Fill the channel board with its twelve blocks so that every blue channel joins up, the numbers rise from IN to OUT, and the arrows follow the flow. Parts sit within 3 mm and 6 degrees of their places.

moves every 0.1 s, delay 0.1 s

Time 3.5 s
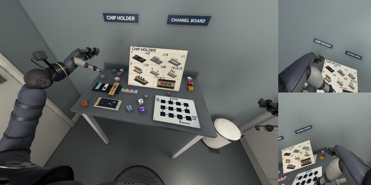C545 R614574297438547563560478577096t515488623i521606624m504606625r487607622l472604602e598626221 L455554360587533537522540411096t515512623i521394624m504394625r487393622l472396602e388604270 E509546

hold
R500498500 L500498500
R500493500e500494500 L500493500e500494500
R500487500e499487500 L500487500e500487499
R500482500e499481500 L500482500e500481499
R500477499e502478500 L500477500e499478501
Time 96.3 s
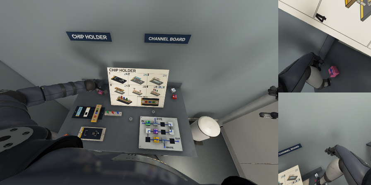C554 R617572293441547566564478573096t515488623i521606624m504606625r487607622l472604602e597624218 L421661377465593510473500404028t515483624i515423626m506456574r490460566l478461560e385575296 E512554

hold
hold
L500506500
L500513500500501500500
L501516500
L501515500500501500500t500495500i500505500
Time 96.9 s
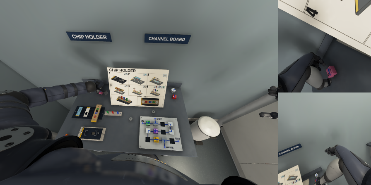C554 R617572293441547566564478573096t515488623i521606624m504606625r487607622l472604602e597624218 L421665377465593510473500404028t515483624i515423626m506456574r490460566l478461560e385577296 E512554

L500510500500501500500i500506500
L500506500t500495500i500506500
Lt500495500i500506500
Lt500496500i500506500
Lt500496500i500506500
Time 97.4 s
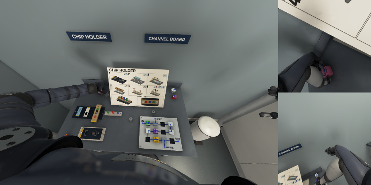C554 R617572293441547566564478573096t515488623i521606624m504606625r487607622l472604602e597624218 L421669377466593510472500404018t515477625i515431626m506456574r490460566l478461560e387580297 E512554

Lt500495500i500507500
Lt500496499i500506499
L500499499t501488497i502513496m500500498r500500498l501500498
L500491499t502480494i504520493m500500497r500500497
L500481499500501500500t502477493i504521492m500500497l501499497
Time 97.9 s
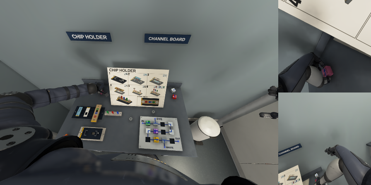C554 R617572293441547566564478573096t515488623i521606624m504606625r487607622l472604602e597624218 L421668377465593510472500404014t515475625i515435626m506456573r490460565l479461559e387579297 E512554

L500471492500503500500t502476493i503521493m500500497r500500497
L499466482499505500500i502522492m500500497r500500497l501500497
L499474467499507499500m500500497l500500498
L498485454499509499500m500500497r500500497l500500498
L500494447498511499500t502477493m500500497l500500498
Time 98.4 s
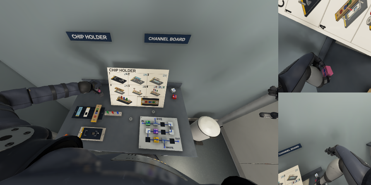C554 R617572293441547566564478573096t515488623i521606624m504606625r487607622l472604602e597624218 L420655366467594513463500407013t515474624i515435625m506456568r490460561l479460555e379570290 E512554

L503499447498511499500
L512501450498510500500m500500497r500499497l500499498
L521501453498510500500
L530500458498511499500
L537500463498511499500m500499498r500499499l500499499
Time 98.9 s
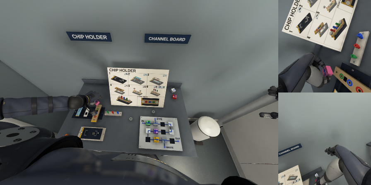C554 R617572293441547566564478573096t515488623i521606624m504606625r487607622l472604602e597624218 L427654339471594517445498416013t515474624i515435625m507456564r490459557l478459552e372560277 E512554

L542500469498510500500
L545501474498510500500e509519515
L547501478498510500500r500499499e511522519
L549500480499511500500e514525521
L549500479498511500500
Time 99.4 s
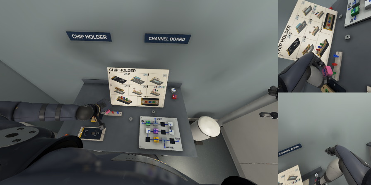C554 R617572293441547566564478573096t515488623i521606624m504606625r487607622l472604602e597624218 L451654324474595519430496429014t515474624i515435625m507455563r490458556l478459551e375567282 E512554

L549499479498511500500
L548500479498510500500
L548500479498510500500
L548500479499511500500
L549500479499511500500e537530523
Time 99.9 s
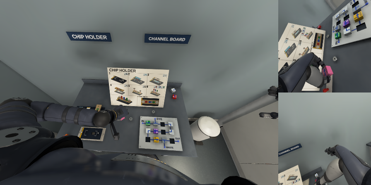C554 R617572293441547566564478573096t515488623i521606624m504606625r487607622l472604602e597624218 L478654312478595521417493445014t515474624i515435625m507455563r490457556l478459551e388585294 E512554

L549500480498510500500e542528523
L548499481498510500500e544526520
L548500479499511500500e546526516
L548500479499511500500e549523514
L548500479499510500500e551519512
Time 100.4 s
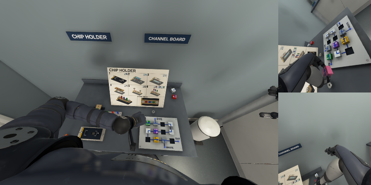C554 R617572293441547566564478573096t515488623i521606624m504606625r487607622l472604602e597624218 L505654300482596523407492463014t515474624i515435625m507455563r490457556l478459551e411600304 E512554

L548499480499510500500
L549499480498510501500
L549500480498511501500
L548500479499511500500
L548500479499510500500e550504500
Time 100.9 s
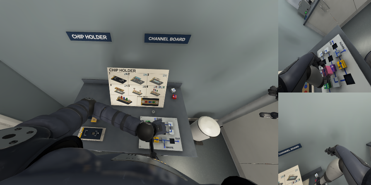C554 R617572293441547566564478573096t515488623i521606624m504606625r487607622l472604602e597624218 L531654289485596524402489482014t515474624i515435625m507455563r490457556l478459551e439609309 E512554

L548501479499510500500
L546503481499511500500
L537510484499510500500
L527516488499508500500
L514518493499505500500
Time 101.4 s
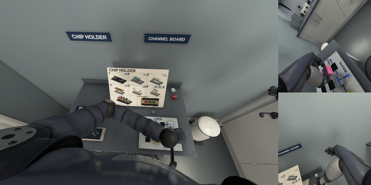C554 R617572293441547566564478573096t515488623i521606624m504606625r487607622l472604602e596624218 L555657279488596525401488501014t515474624i515435625m507455563r490457556l478459551e464611306 E512554

L504516498499503500500
L500511500
L499506500
hold
hold
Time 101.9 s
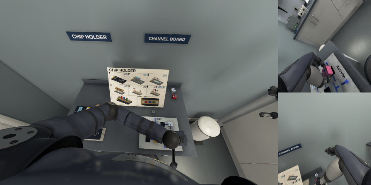C554 R617572293441547566564478573096t515488623i521606624m504606625r487607622l472604602e597624218 L557663278489596524401488505014t515474624i515435625m507455563r490457556l478459551e467612304 E512554

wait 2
L499502500500501500500
L499505499500502501500
L500505500500502501500
L501503501
L502502502
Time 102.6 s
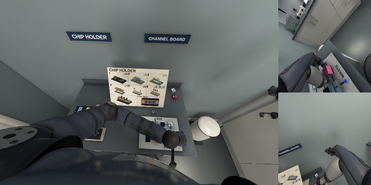C554 R617572293441547566564478573096t515488623i521606624m504606625r487607622l472604602e597624218 L557665278489596524401487507014t515474624i515435625m507455563r490457556l478459551e467612304 E512554

L502502502
L501502501501500499500
L500502500502500497500
L498503498505500495500e493503499
L496504497507500493500
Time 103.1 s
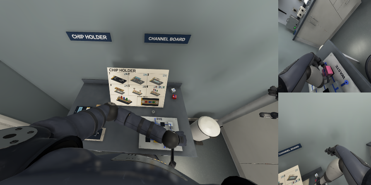C554 R617572293441547566564478573096t515488623i521606624m504606625r487607622l472604602e597624218 L558666278491596526401489507014t515474624i515435625m507455563r490457556l478459551e466613303 E512554

L496504497507500492500
L497503497506500493500t501482495i503516495
L498503498503500496500t500494499i501506499
Lt500501500i500499500
L499502499500500500500t500502500i500498500
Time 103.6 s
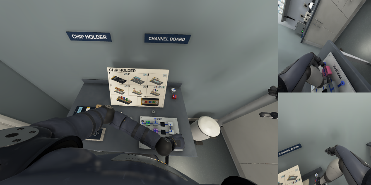C554 R617572293441547566564478573096t515488623i521606624m504606625r487607622l472604602e597624218 L557667277502593536400500507014t515474624i515435626m507455563r490457556l478459551e462615301 E512554

Lt500503500i500497500
L499502500t501504500i500496500
Lt501506500i500493500m500501505r500500503l500501501
Lt501506500i500492500m500501506r500501504l501502505
Lt501505500m500500506r500502507l500501504
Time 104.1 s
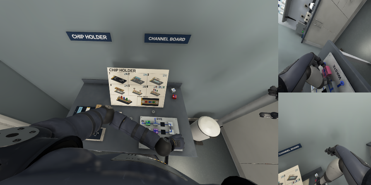C554 R617572293441547566564478573096t515488623i521606624m504606625r487607622l472604602e597624218 L557668277503593536400500507020t514478624i515431625m507456563r490458557l478459551e461616301 E512554

L500497501i501495500m500500506r500501504l500501503
L499488501t502504500m500500506r499500503l500500502
L494477502500499500500i500501500r500500502
L485470507500498500500t500499500i500503500r500500502l501500502
L474473512499496500500t499501500i499499500r500500502e479490515
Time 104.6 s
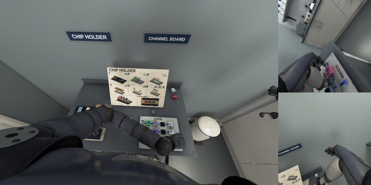C554 R617572293441547566564478573096t515488623i521606624m504606625r487607622l472604602e597624218 L556662278502593536400500506028t516483624i515424625m507456573r490459563l478460557e461615302 E512554

L462482517499494500500t499500500i500498500r500500502l500500502e465490514
L454490521499493500500l500500502e454491510
L451496521499494500500r500501501e449491506
L451499519499494500500e447489502
L451500517499493500500e447486498
